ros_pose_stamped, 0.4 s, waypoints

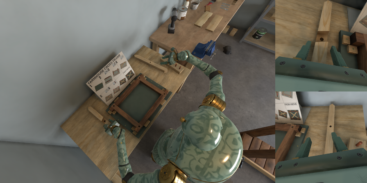R 578 -495 1001, 77 28 -57, 34 -94 1, 60. L 625 248 881, 79 1 -61, 1 -100 -1, 58. Base. Camera 247 231 1912, 31 -32 -89, -79 -62 -5
right_pose: {position: {x: 0.5781, y: -0.4952, z: 1.0006}, orientation: {x: -0.872, y: -0.155, z: -0.457, w: 0.079}}
right_gripper: {position: 0.0597}
left_pose: {position: {x: 0.6250, y: 0.2484, z: 0.8815}, orientation: {x: -0.896, y: -0.005, z: -0.444, w: 0.006}}
left_gripper: {position: 0.0576}
base: {forward: 0.0000, left: 0.0000, turn_left: 0.000}

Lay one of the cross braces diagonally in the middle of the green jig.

right_pose: {position: {x: 0.5778, y: -0.4952, z: 1.0008}, orientation: {x: -0.872, y: -0.156, z: -0.458, w: 0.079}}
left_pose: {position: {x: 0.6281, y: 0.2487, z: 0.8736}, orientation: {x: -0.897, y: -0.002, z: -0.441, w: 0.000}}
base: {forward: 0.0000, left: -0.0002, turn_left: 0.000}
